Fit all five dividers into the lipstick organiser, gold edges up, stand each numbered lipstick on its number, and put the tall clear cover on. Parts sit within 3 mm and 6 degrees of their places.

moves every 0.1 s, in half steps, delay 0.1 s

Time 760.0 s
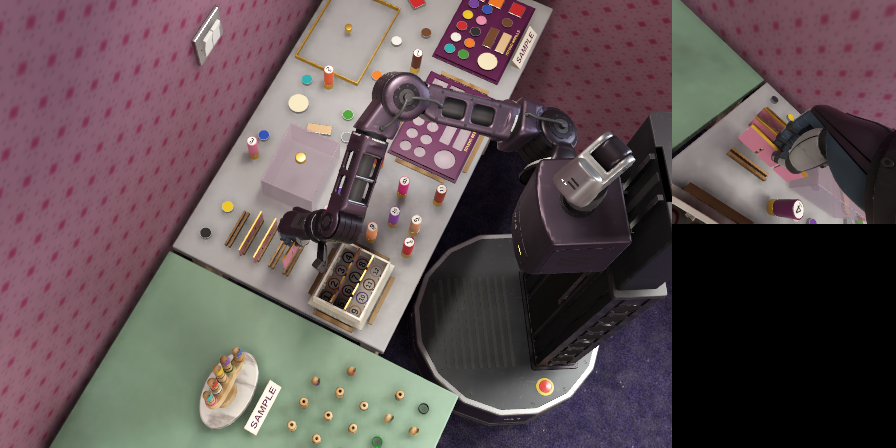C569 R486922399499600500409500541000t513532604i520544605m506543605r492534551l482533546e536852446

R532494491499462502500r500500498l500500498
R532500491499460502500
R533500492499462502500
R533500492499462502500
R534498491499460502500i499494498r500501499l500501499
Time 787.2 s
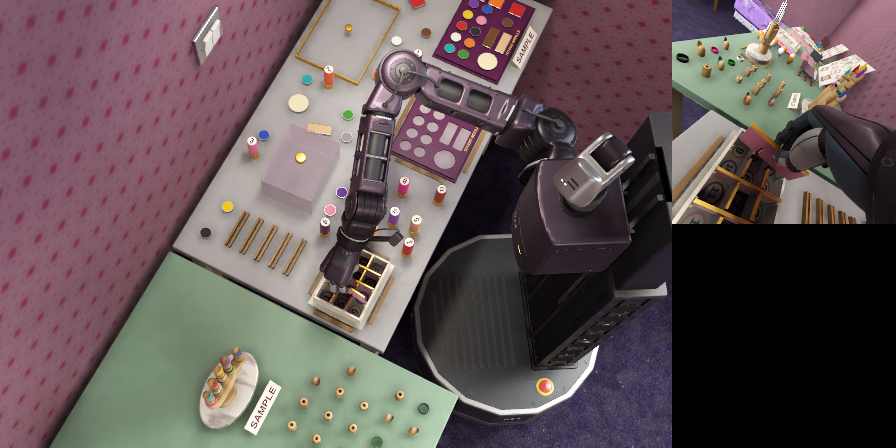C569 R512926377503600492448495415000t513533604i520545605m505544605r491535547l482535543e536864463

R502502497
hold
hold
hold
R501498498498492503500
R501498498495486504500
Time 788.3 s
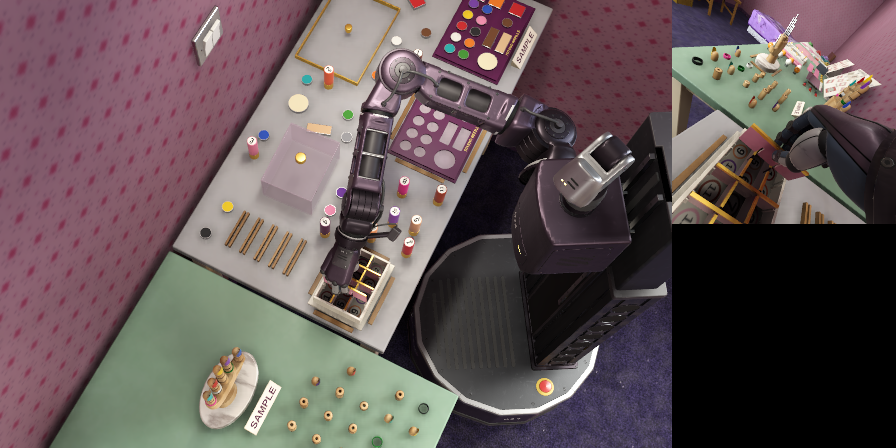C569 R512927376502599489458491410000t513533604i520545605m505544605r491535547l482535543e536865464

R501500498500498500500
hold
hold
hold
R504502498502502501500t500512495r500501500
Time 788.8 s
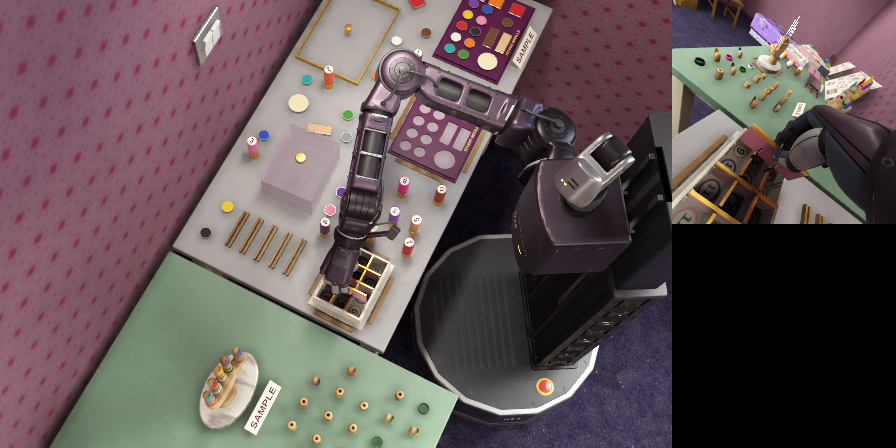C569 R511927376502599488460490409000t513533604i520545605m505544605r491535547l482535543e536865464

R504506498
R503514500
R503520500
R501518498
R501514498
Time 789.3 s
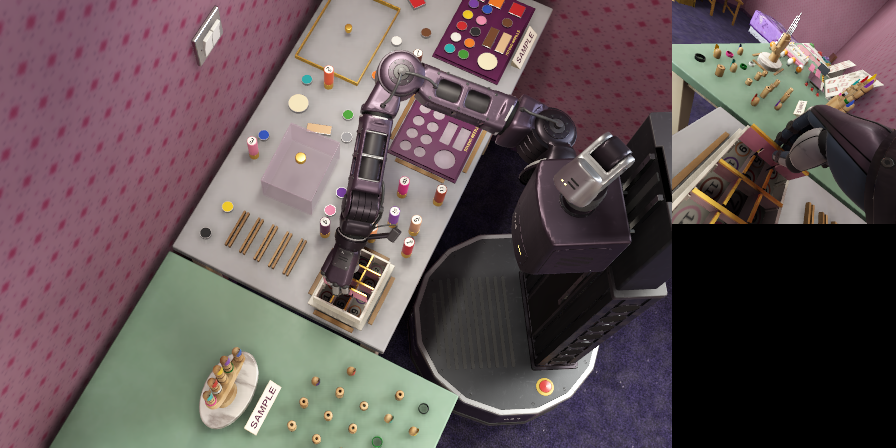C569 R512929377502599489459491409000t512533604i520545605m505544605r492536547l482535543e536867464

R498510499
R497506500500500503500
R501506498502500507500
R505508496506500509500
R505510496506500509500
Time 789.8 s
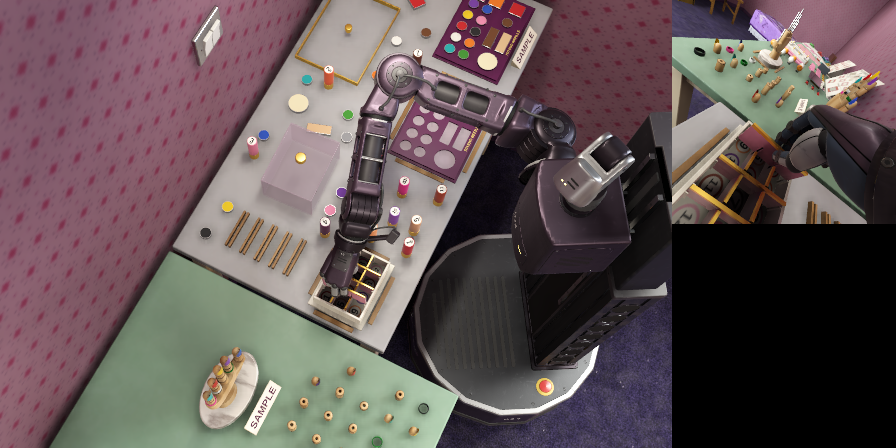C569 R511932377500599489459490409000t512533604i520545605m505544605r492536547l482535543e536868464

R505512496504500508500
Re498502493
hold
hold
hold
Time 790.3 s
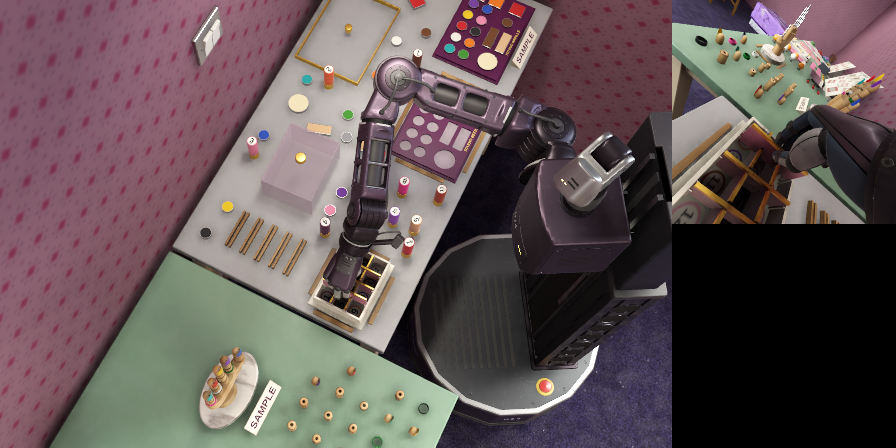C569 R512934376494600492460491409000t512533604i520545605m505544605r492536547l482535543e535869463

hold
R502510497
R504522498
R503526500
R501524498
R501518498
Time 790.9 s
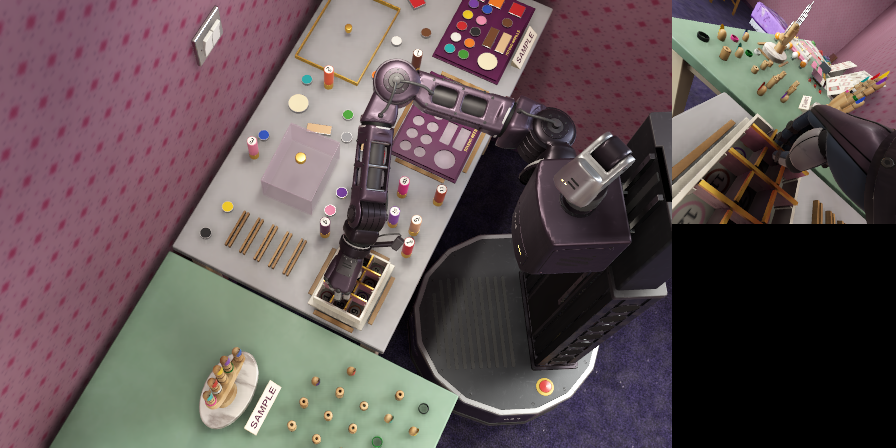C569 R512938376494600492460491409000t512533604i520545605m505544605r492536547l482535543e535872463

R501510498t500509497i499496498m499494497
Rt500503499i500499499m500498499
R501500498t500499500i500501500m500501500
Rt500497500i500503500m500503500
Rt500495500i500505500m500505500
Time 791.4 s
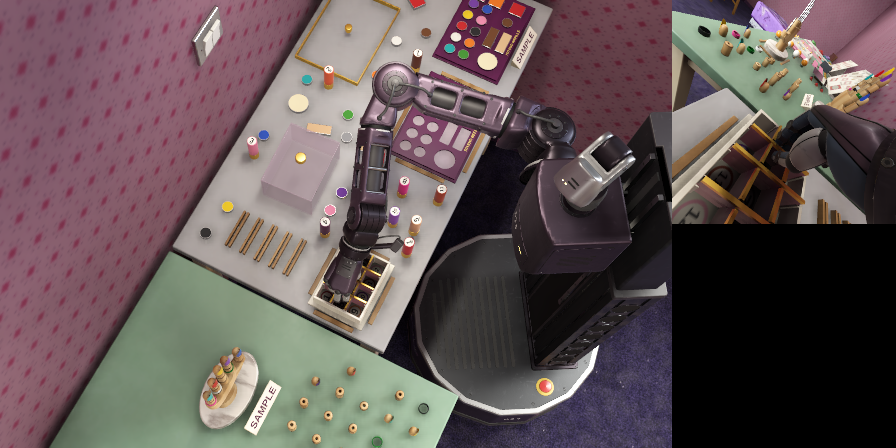C569 R512940376494600492459491409000t512532604i520545605m505544606r492536547l482535543e535874462

Rt500493500i500506500m500509499r500500501l500499503
Rt500496501m500506500r500498505
Rr500499504l500499503
hold
Rr500498503l501498503
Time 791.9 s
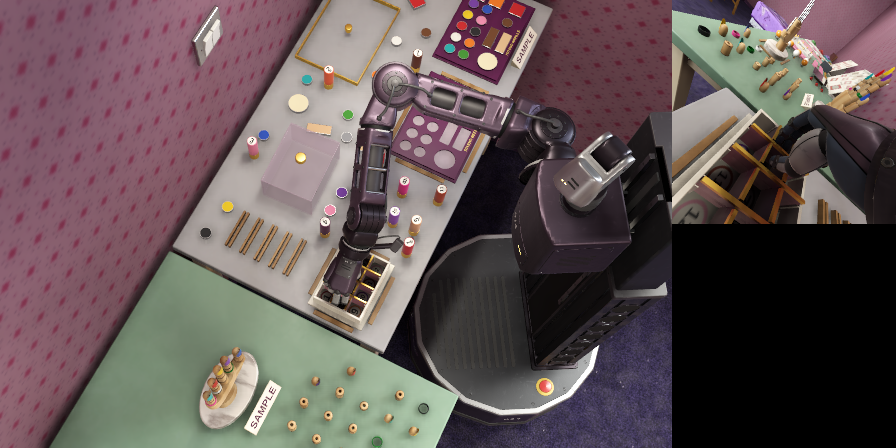C569 R512940376494600492459491409014t512526605i520552605m505553605r492534551l481534546e535874462

Rr500498503
hold
R503498500r500500501l500500501
R504482498r500501501l500500501
R502464497
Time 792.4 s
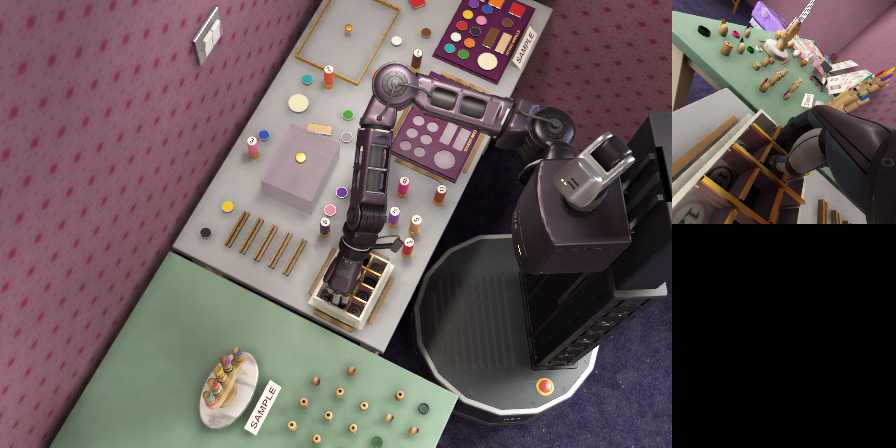C569 R512940376495600492460491409014t512526605i520552605m505553605r492533554l482532549e535874462

R501456498r500501501
R501460498
R501472498
hold
hold
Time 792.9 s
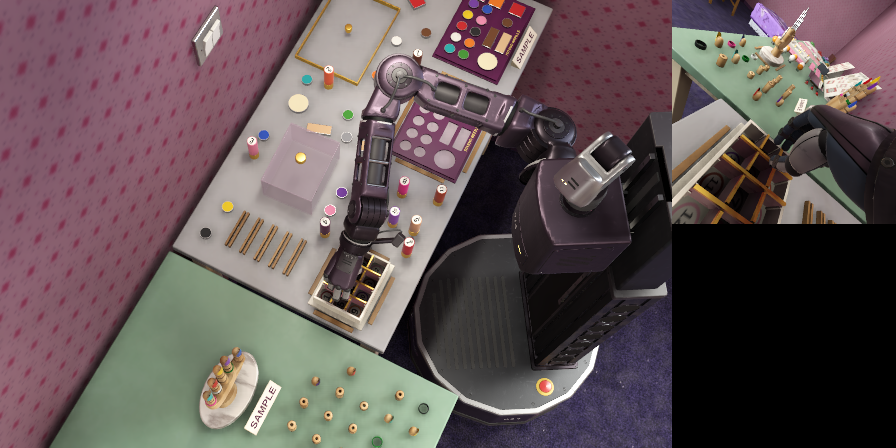C569 R512931376494600492459491409014t512526605i520552605m505553605r492534555l482532550e536867463

hold
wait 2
Rt500498500i500504501m500498499
Rt500488502i499515503m499490490
Rt500475501i497527502m499483475
Rt500468498i495530498m500488466
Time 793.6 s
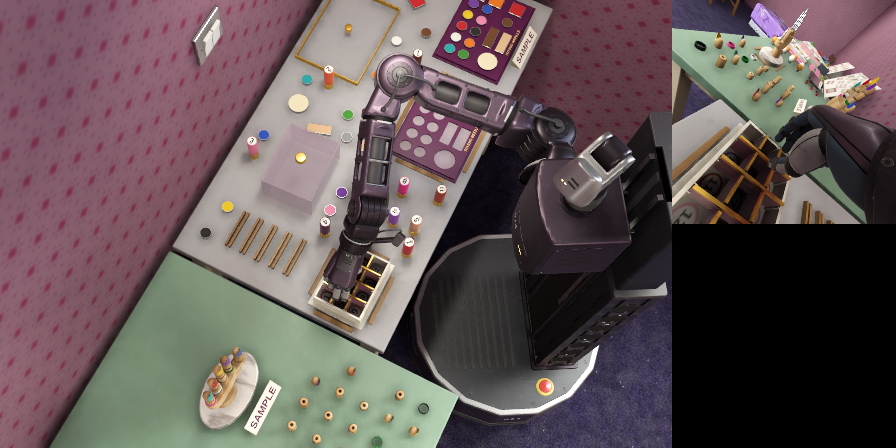C569 R512931376494600492460491409022t512520606i520562607m504546599r492534555l482532550e536867463

Rt500474497i495522496m501495473
Ri495511497m501499485
Rm501498494
Rm500499495
Rm500501496
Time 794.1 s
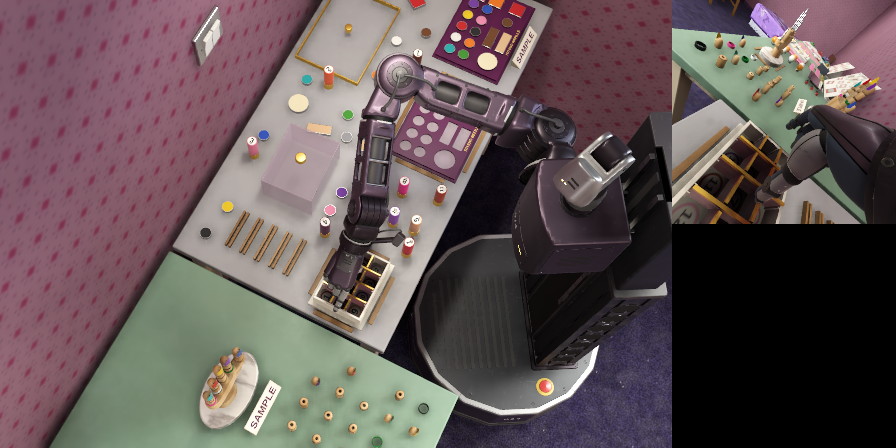C569 R512931376494600492460491409060t512490603i513589604m505535566r492534555l482532550e536867463

hold
hold
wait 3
R500476507502504501500
R494456521503508500500t501509502i500491502
R487450550504516498500t501517502i500483502
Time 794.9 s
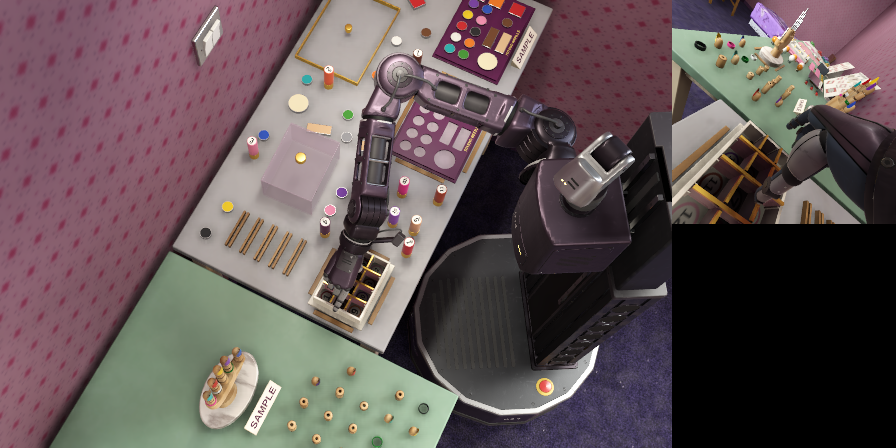C569 R512930377494600493459491409061t512489603i513589604m505537562r492534555l482532550e536866464

R478462579504524495500t500515501e532468554
R474476598505530494500t500511500i500489500e540476567
R472490601506532495500t500509499i500490499e539488564
R472498601506530495500t500502500i500499500e538498559
R472502594506528495500t500508500i500494500m500500499r500500499e536500552
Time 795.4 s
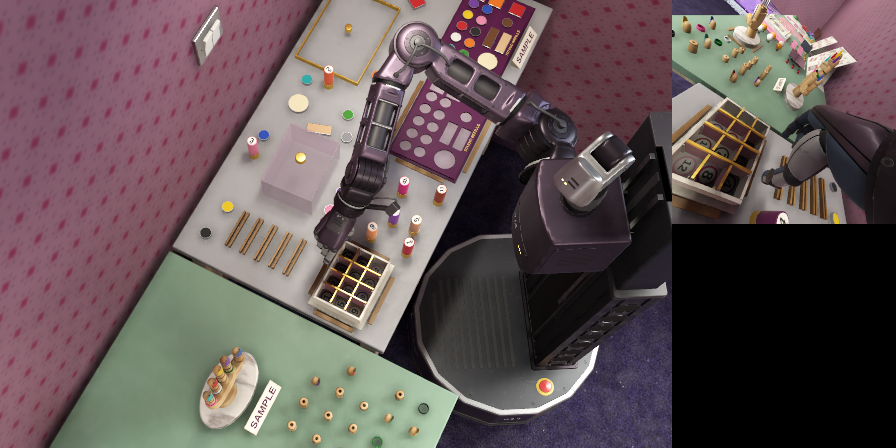C569 R506922397497600497440496420033t513508605i513569605m505537562r492534555l482532550e544860477

R479508572504522495500t500504500m500499500r500500501
R488514543502514497500m500499500r500500501
R494514521503508500500i500497500m500500501
R498508509t500507499i500492499m500501499r500500499l500501499
R500504503500502500500t500501500i500501500m500501500r500500499l500501500
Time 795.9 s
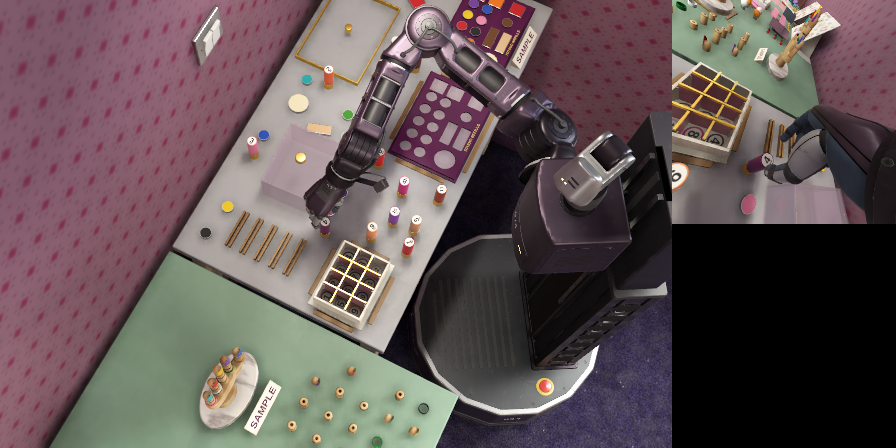C569 R501924413500600500428500431023t513514605i513563606m505536562r492534556l482532550e549861485

Ri500502500l500500501
R500500500
hold
hold
hold
R504518498
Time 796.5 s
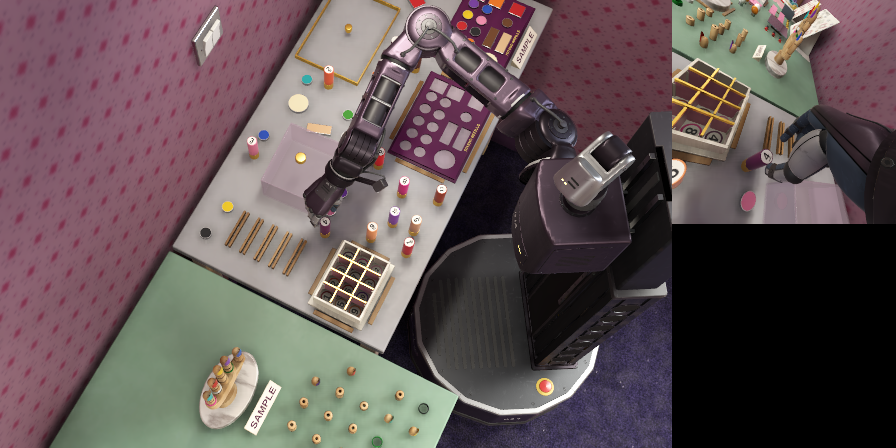C569 R501925414500600500427500431023t513515605i513563605m505537562r492534555l482533550e550861486

R502536497
R502542497
R501538498t500505500i500495500
R503528500
R501516498t500505500i500495500
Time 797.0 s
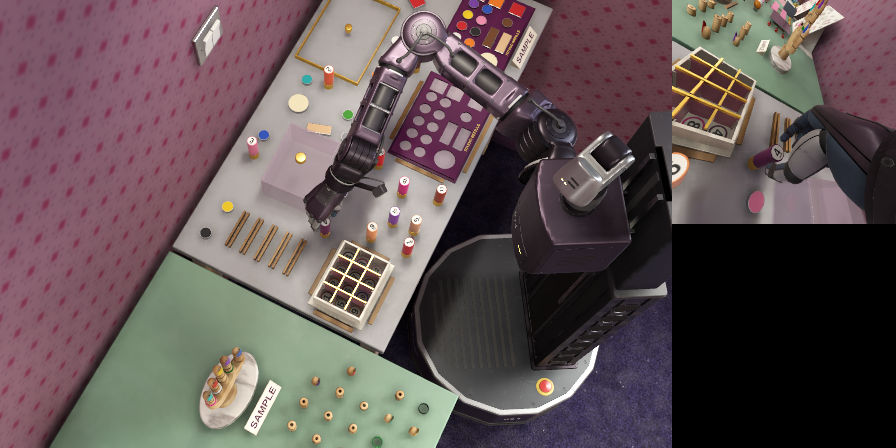C569 R501932414500600500427500431021t513516605i513562605m505537562r492534555l482533550e548866485

Rt500505500i500495500
Ri500495500
Rt500504500i500495500
Rt500502500
Rt500504499i500495499l501500499
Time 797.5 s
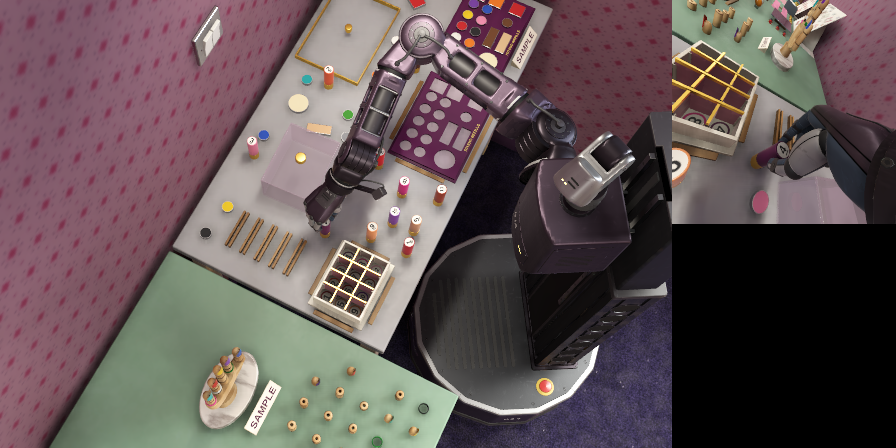C569 R501935414500600500427500431012t513522605i513555606m505537562r492534555l482533550e548867485

R501486498t500509497i501491497m500500497r500500498l501500498
R501464498
R502436497t500509498i501492498r500500497l501500498e510460500
R504414498t500507499i501493499m500500497l500500498
R512408487i501494499r500500498l500500498
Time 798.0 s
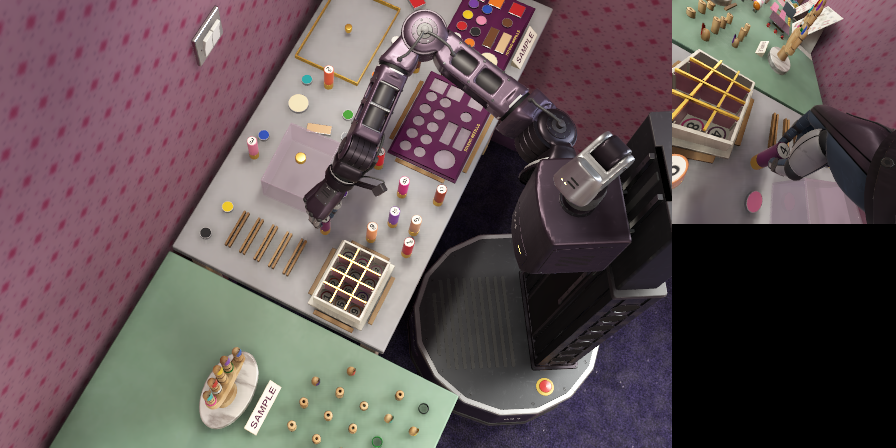C569 R501928414500600500427500431010t513523604i513554605m505537560r492534553l483533548e549863486

R526412472m500500497r500500498l500500498
R540432453t501506499r500501498l500501499
R554464438l500501499
R554494438
R538510456e484488471
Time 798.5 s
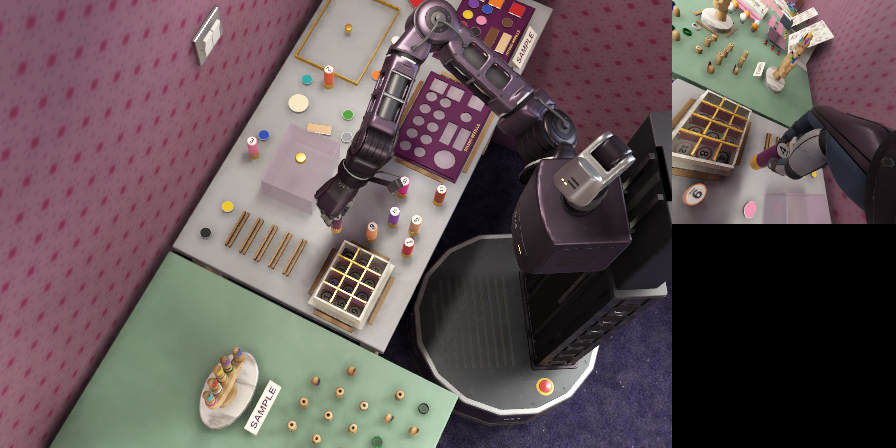C569 R508910406500600500427500431011t513523605i513554606m505537556r492534550l482533546e551852483

R521516476i500495499
R511512488
R508506493m500500501r500500501
R504502495t500505499i501494498
hold
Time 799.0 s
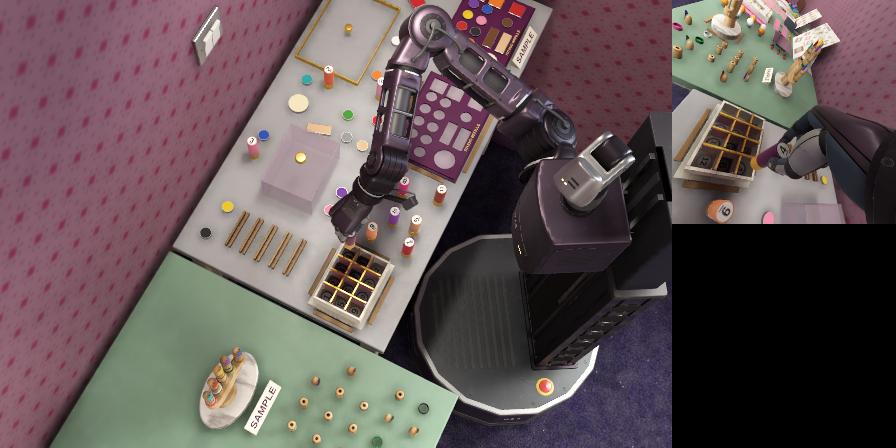C569 R514912400500600500427500432010t513523605i512555606m505537556r492534550l482534546e548851479

hold
hold
hold
R501522496
R501548496
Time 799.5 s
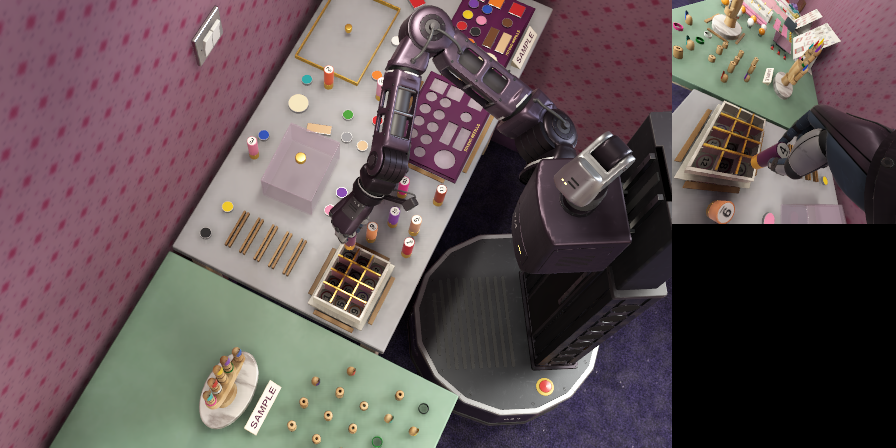C569 R514912399500600500427500431011t513523605i513554605m505537557r492534551l482534546e548851479

R500566497
R501572498
R501564498
R501550498
R501534498
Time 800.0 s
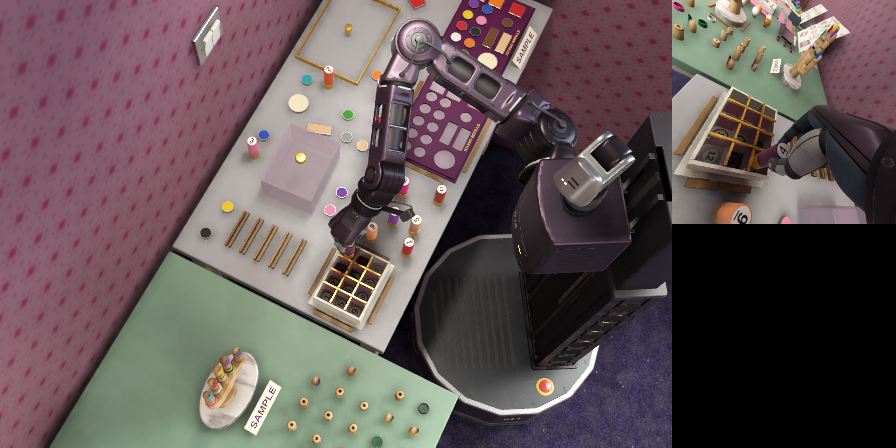C569 R514928399500600500427500431011t513523605i513554605m505537557r492534551l482534546e544861478

R503522500t500504499i500496499
Rt500501500i500499500
Rt500499500i500501500
Rt500497500i500503500
Rt500495500i500505500
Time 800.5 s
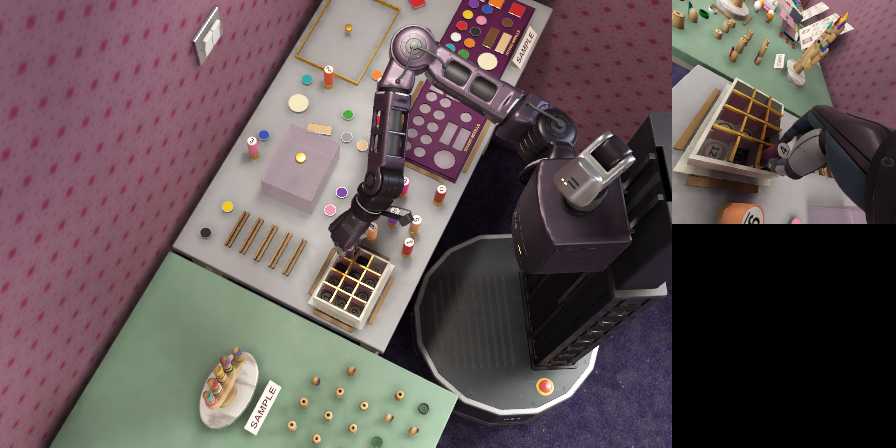C569 R514933399500600500427500431012t513522605i513555606m505537557r492534551l482534546e543865477

hold
Rt500498500m500500502r500500502l500500501
Rm500499503r500499502l500499503
R500484497m500500504r500499503l500499503
R500460497t500501500m500500502r500500502l500499503e507466498
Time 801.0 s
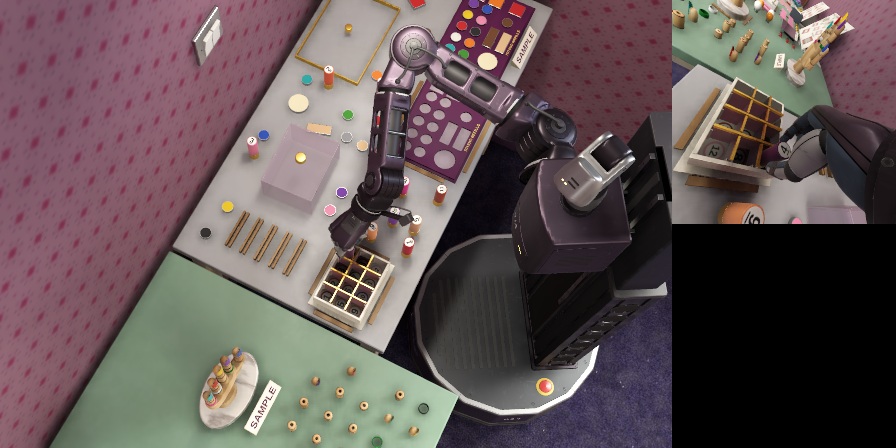C569 R514933399500600500427500431018t513518605i513560606m505537559r492534552l482533547e543865477

R493440510500504500500t500497500i500503500m500500502r500500502
R477428528501510498500
R457434550500516500500
R442452567500522500500m500500501
R436476575502526501500
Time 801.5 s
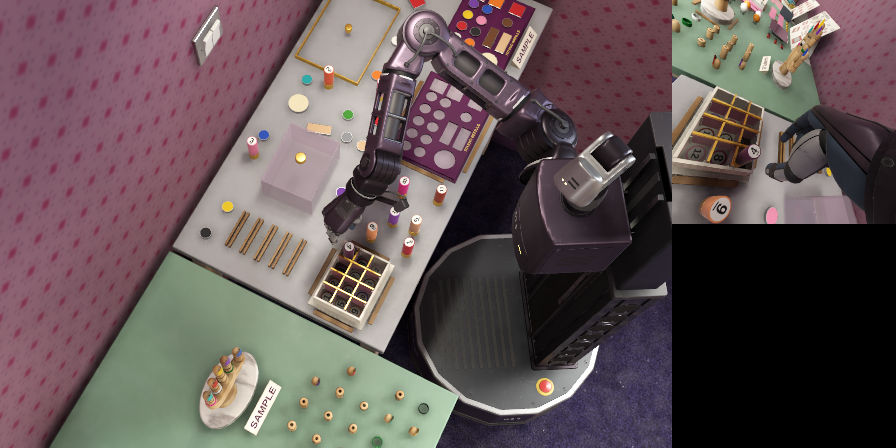C569 R509919404500600500423500436022t512515605i513563606m505536562r492534555l482532550e548856481

R433488580502526501500
R432494581502526501500
R432498581500526500500e514506518
R433500580500526500500e507504508
R433498580502526501500
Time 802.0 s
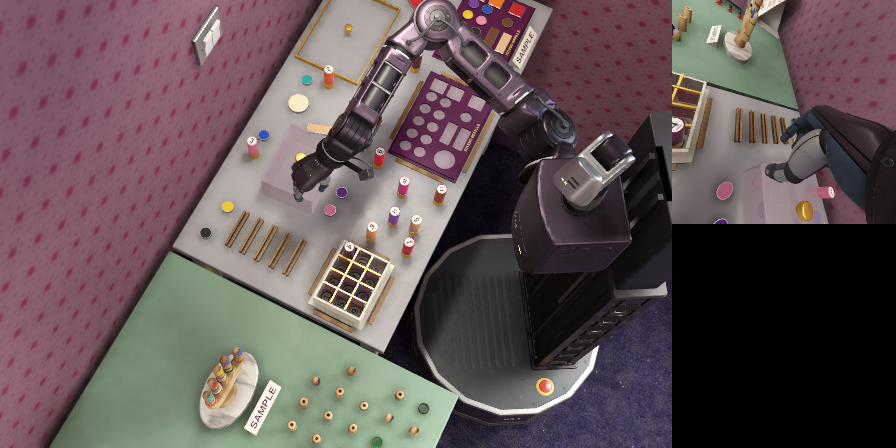C569 R492916425500600500411500455023t512515605i513563606m506536562r492534555l482532550e553857488

R433498580502526501500
R432498581502526501500
R432500581502526501500
R433502580502526501500
R438512573502526501500
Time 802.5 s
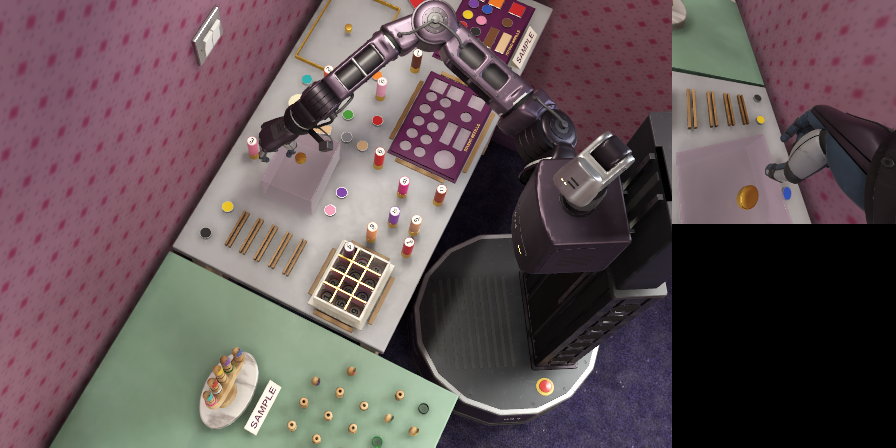C569 R474916446500600500403500477023t512515605i513563606m506536562r492534555l482532550e552859488

R442524567502524501500
R457532550502518501500
R476534529
R490528510
R497516500500502503500
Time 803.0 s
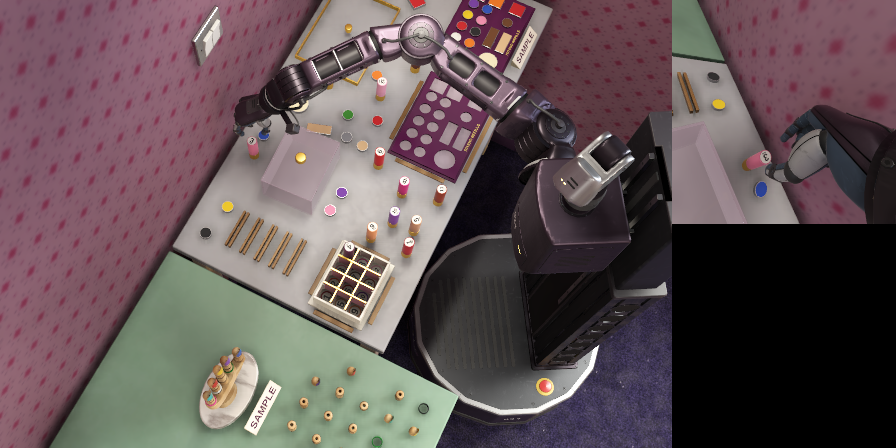C569 R461922461501600500400501494023t512515605i513563606m506536562r492534555l482532550e547866483

R500508500
hold
R503500500
hold
hold
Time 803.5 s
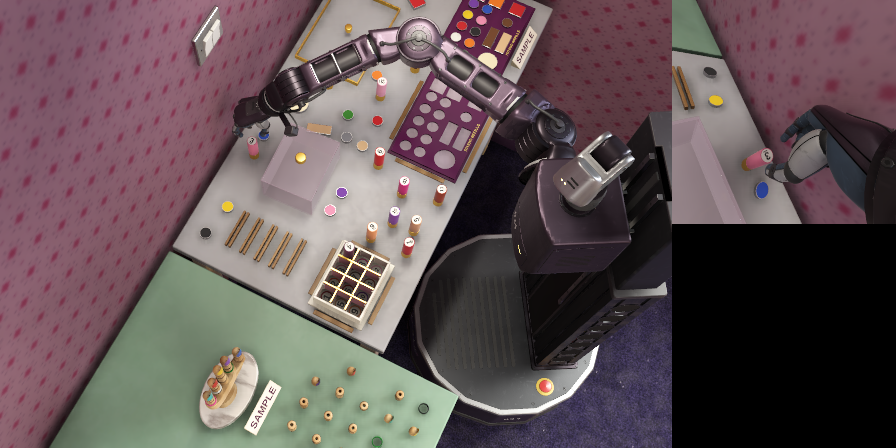C569 R460925462500600500400500495023t512515605i513563606m506536562r492534555l482532550e546867483

R501498498
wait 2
R501516496
R498534493
R499544494
R501540496t500506500i500494500
R501526498
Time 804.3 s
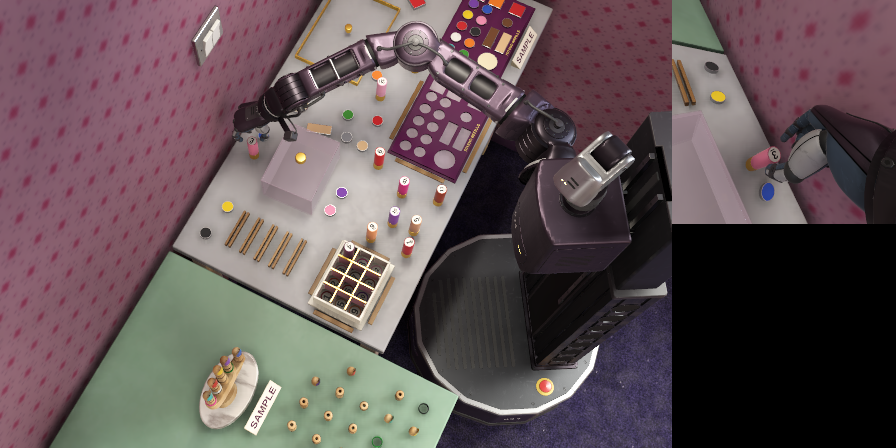C569 R460930461500600500400500495023t512515605i513563606m506536562r492534555l482532550e545870482

R501514498500500500500t500506500i500493500e496502495
Rt500506500i500493500
Rt500505500i500493500
R503498500t500505500i501493500
Rt500504498i501494498
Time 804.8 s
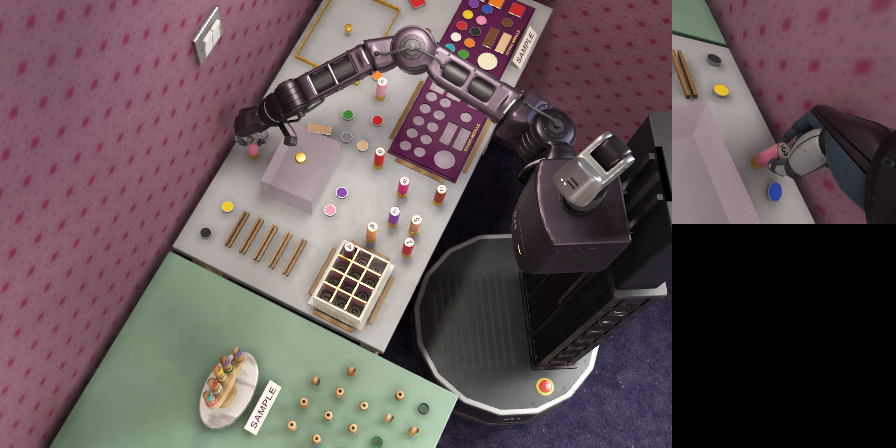C569 R460935461500600500400500494011t513522605i512555606m506536562r492534555l482532550e544871481

Rt501509497i502490496m500500498r500500499l500501499
R501484498t501511497i502489496m500500497r500500497l501500498
R501456498t501509498i501492498l501501498
R504424495t501508498i501493498m500500497l501501498
R507400490t501507498i501494498m500500497r500500498l500500498
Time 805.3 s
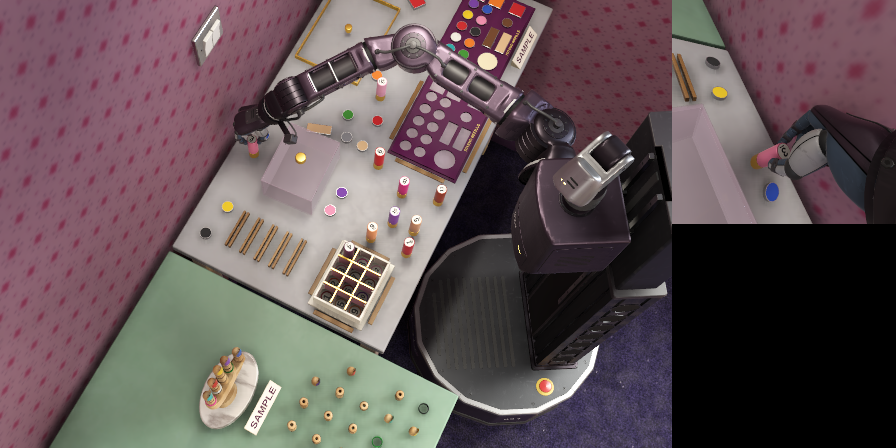C569 R460931461500600500400500495010t513522605i513553606m506537560r492534553l482533548e545869482

R522398471t501506498r500500498l500500498
R538414446t500506499i500494499m500500498
R555438424t500505499i500495499r499501499l500501499
R564462411e517454500
R569478404498500499500t501505499e511462496
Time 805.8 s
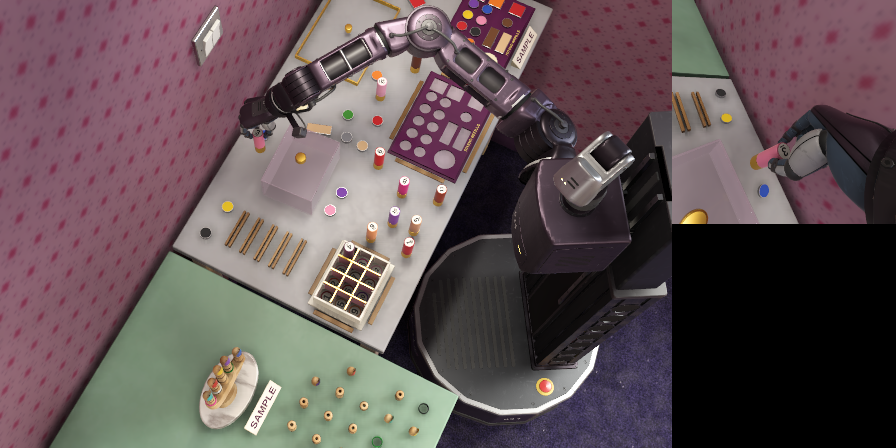C569 R466910452500600501400500495010t513522604i513554606m506537556r492534550l482534545e549857484

R570492403e504468488
R569496402
R569500402
R569498404t500505499m500500501l500500501
R570500403
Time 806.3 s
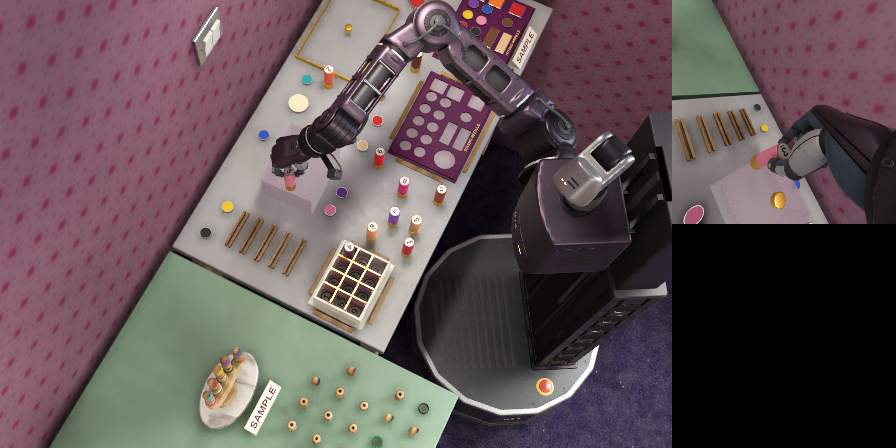C569 R484907428500600500400500495011t513522604i513554606m506537556r491534550l482534545e550849480

R570498403
R570498403e482470441
R568500403e480470433
R568506406
R556514422
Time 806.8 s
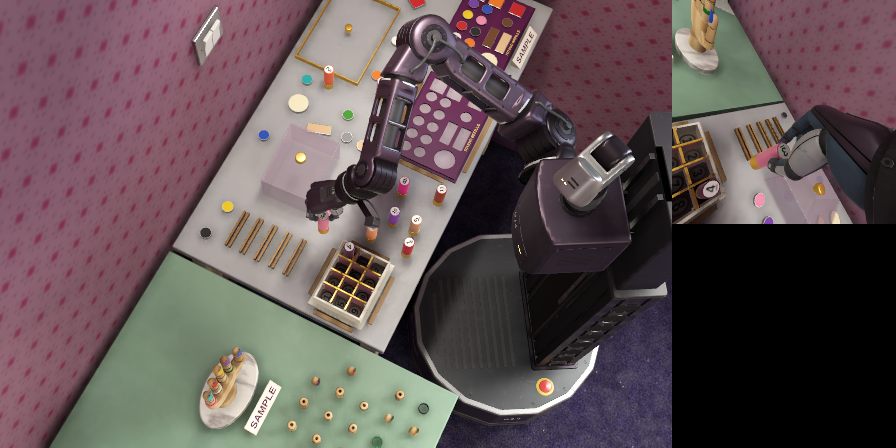C569 R501907404500600500400500495011t513522604i513554606m506537557r491534550l482534546e546842467

R536522449
R519524474
R508518489
R505510494
hold
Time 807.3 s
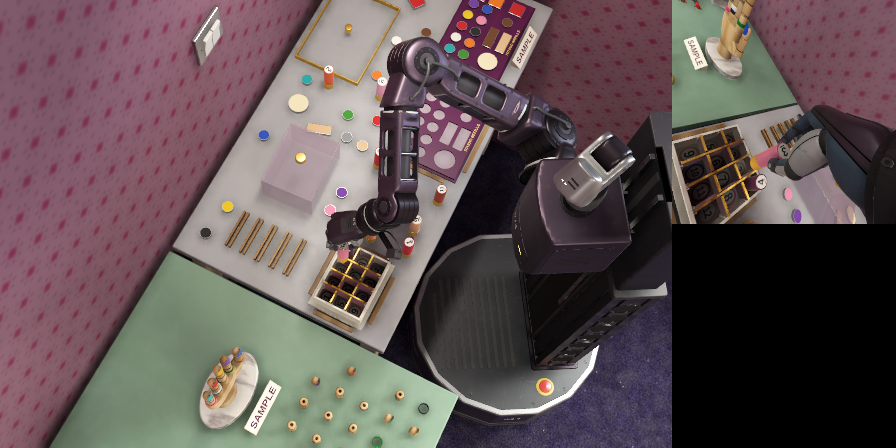C569 R510912392500600500400500495011t513522604i513554606m506537557r491534550l482534546e542842456

hold
hold
R501500498
hold
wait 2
R501522498502500501500
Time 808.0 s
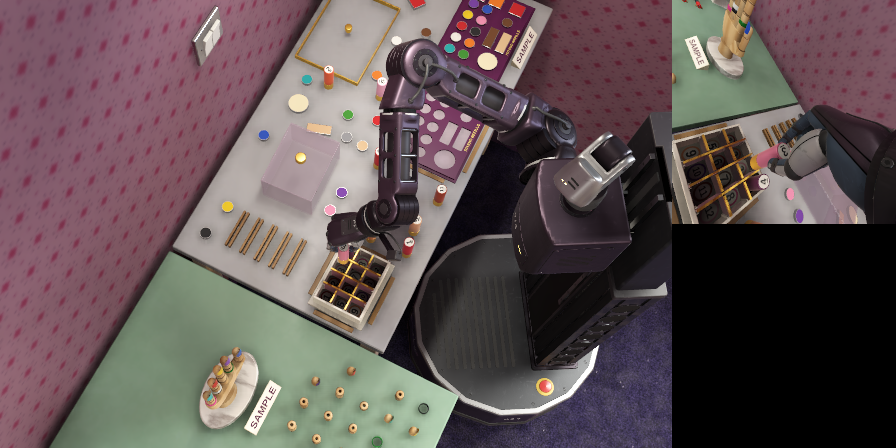C569 R510912392500600500400500495011t513522604i513554606m506537557r491534550l482534546e541843456

R501546498505500504500
R500568497
R501572496
R502564497
R503550500e487530490
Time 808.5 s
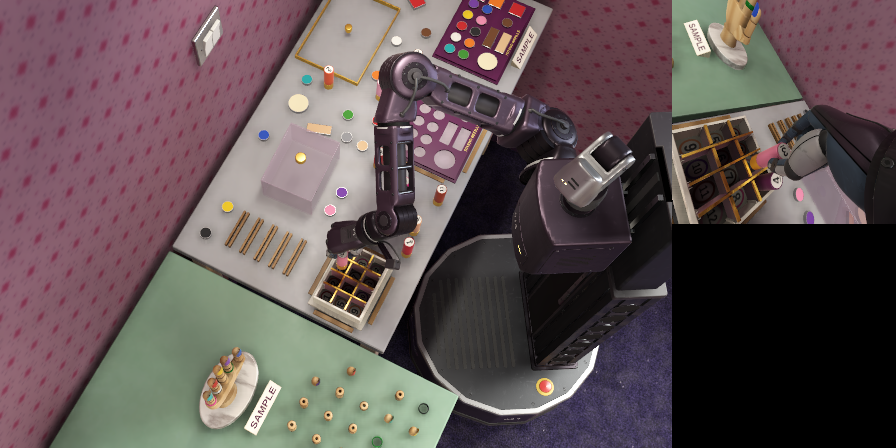C569 R510924391499600502400499495011t513522604i513554606m506537557r491534550l482534546e537850453

R503534500e492520494
R501522498t500503499i501496499e495510496
Rt500501500i500499500
R501500498t500499500i500501500
Rt500497500i499503500
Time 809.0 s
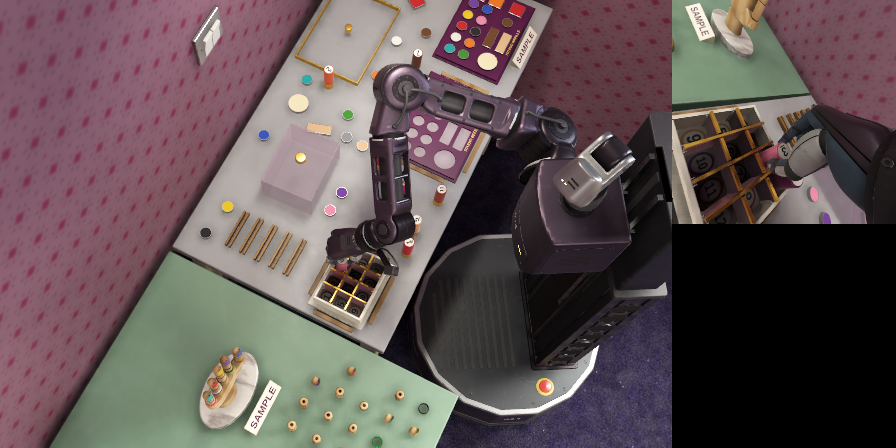C569 R510933391499600502400499495011t513522604i513554606m506537557r491534550l482534546e535855451

Rt500495500i500505500
hold
Rt500499500i500504500m500500502r500500502l500500501
Rt500501500m500500504r500500503l501499502
R501488498l501499502
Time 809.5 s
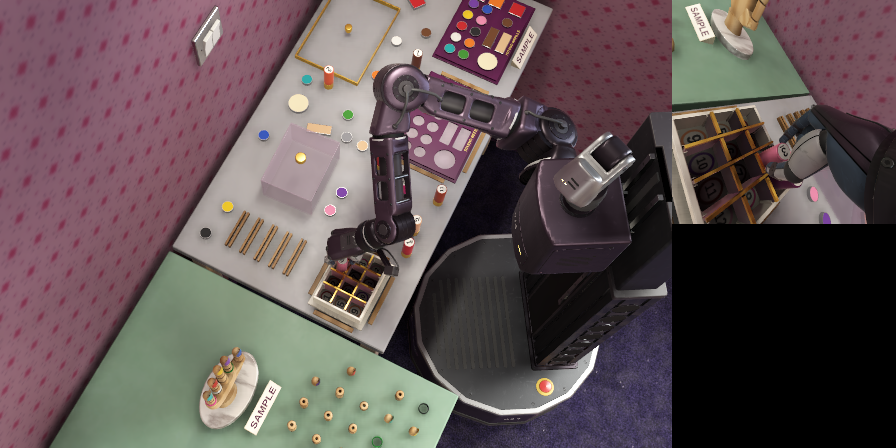C569 R510933391499600502400499495019t513517604i513560606m506537558r491534551l481534547e535854451

R501470498m500500503l501499502
R503452500r500500502l500499502
R503442500l500500501
R502440497l500500501
R501452498r500500501
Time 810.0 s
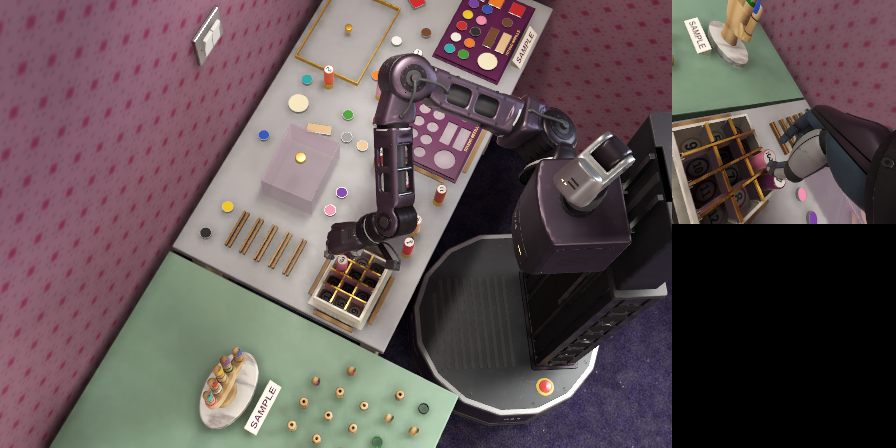C569 R510923392499600502400499495018t513518604i513561606m506536562r491534554l482533549e538849453

R501468498
R501486498
hold
hold
hold
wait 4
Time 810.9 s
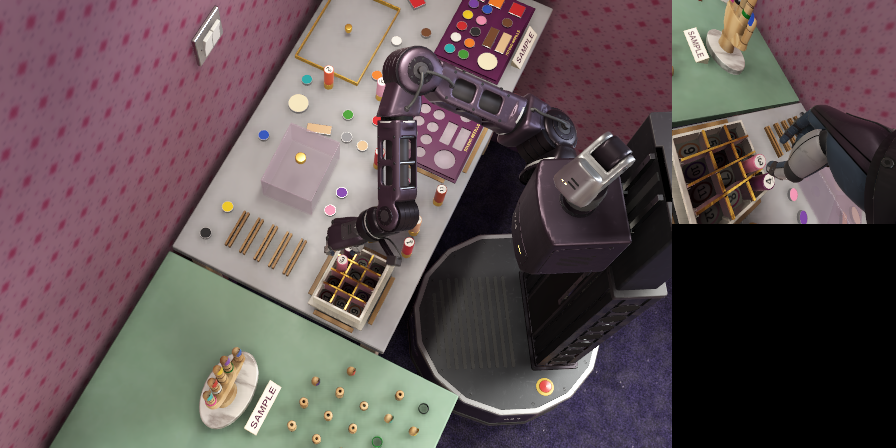C569 R510917391499600502400499495018t513518604i513561606m506536562r491534555l482533550e540845454

R501500498 B497500495
B488502482
B476504464
B466506448
B461507439
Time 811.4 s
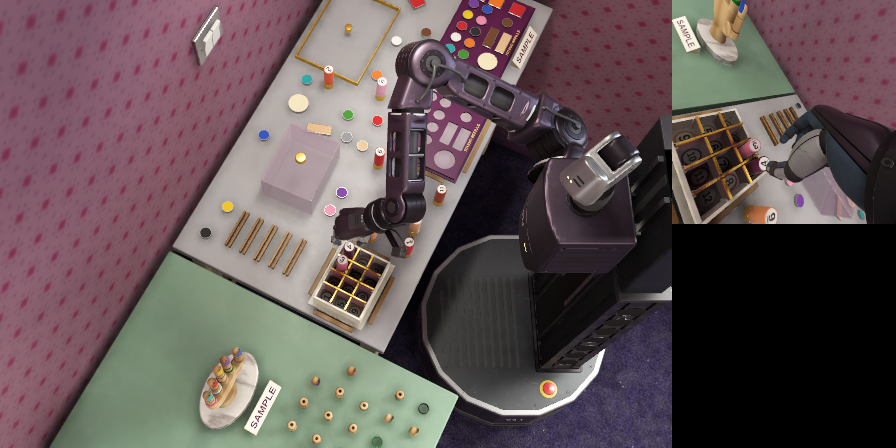C569 R516918399499600502400499502018t513518604i513561606m506536562r491534555l482533550e547845458

B460508438
B464507445
B473505459
B486502478
hold
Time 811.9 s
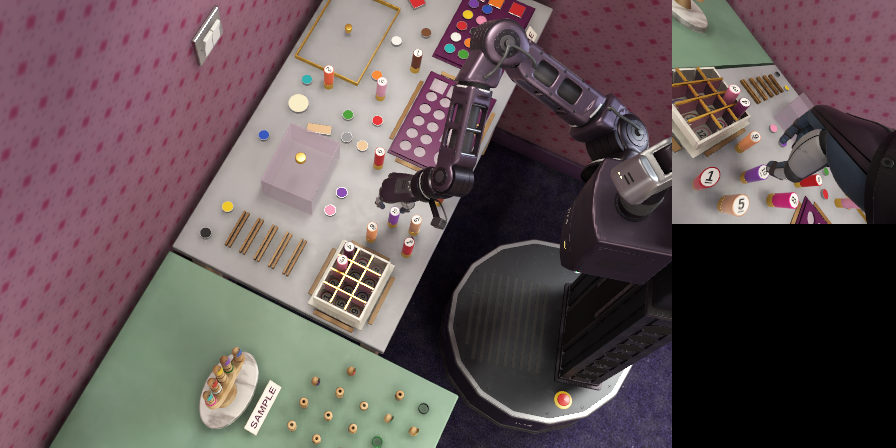C569 R537917417499600502402498520018t513518604i513561606m506536562r491534555l482533550e579845469

hold
hold
hold
hold
hold
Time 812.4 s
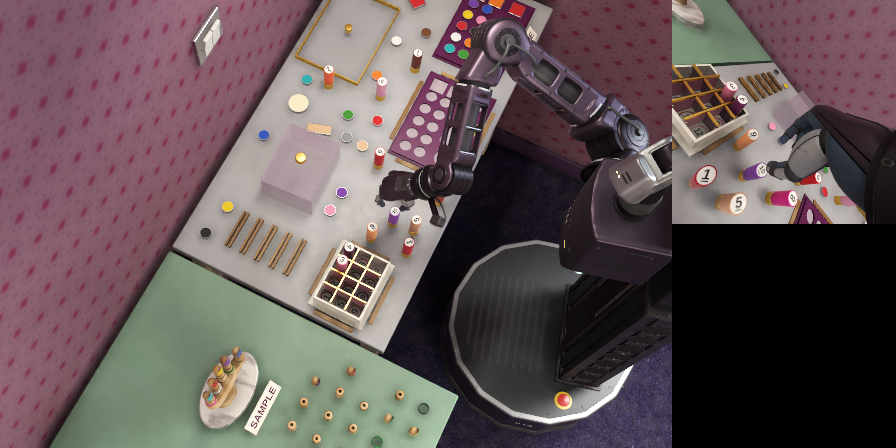C569 R536917417499600502402499521018t513518604i513561606m506536562r491534555l482533550e581845470

hold
R487506490500496500500t500497500i500503499
R472512481498492499500
R459520474498490499500
R456524472497490500500i500501500
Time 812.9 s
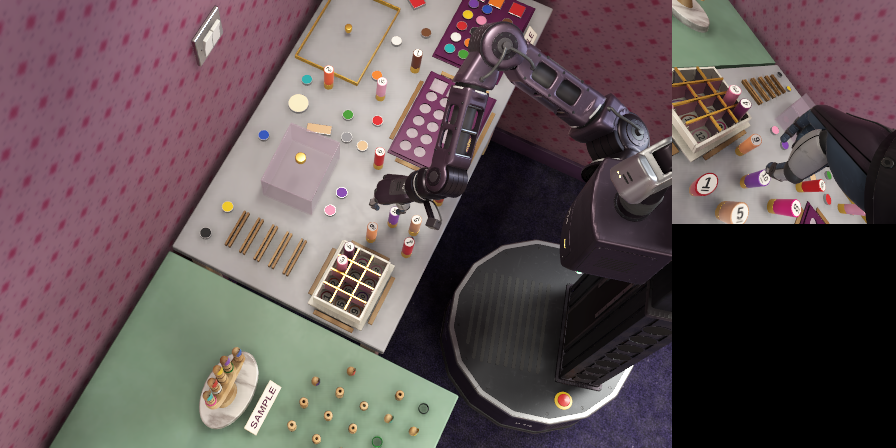C569 R533919415500600501402500517021t513516604i513563605m506537562r491534555l482533550e580846469

R467524478497492500500
R482522487498494499500
R492516494
R497508498
R500502497
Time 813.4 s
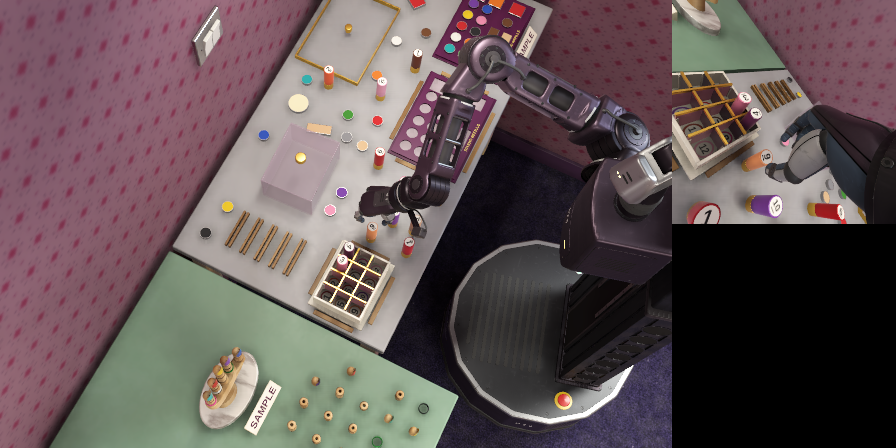C569 R526925411501600500401501512022t513515604i513563605m506537562r491534555l482533550e576852465

hold
hold
R501500498
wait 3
R501518498
R502536497
R502544497
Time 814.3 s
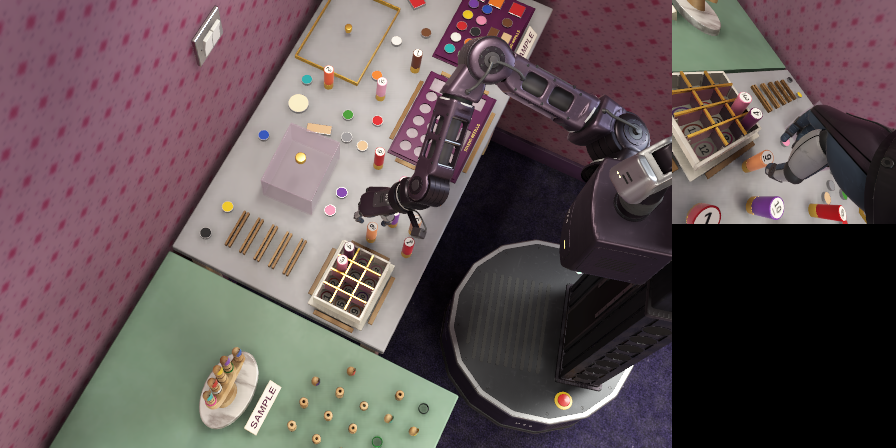C569 R526926411500600500401500512022t513515604i513563605m506537562r491534555l482533550e575853465

R500536497t500505500i500496500
R501526498500500503500
R501516498t500505500i500496500
Rt500504500i500496500
Rt500504500i500496500
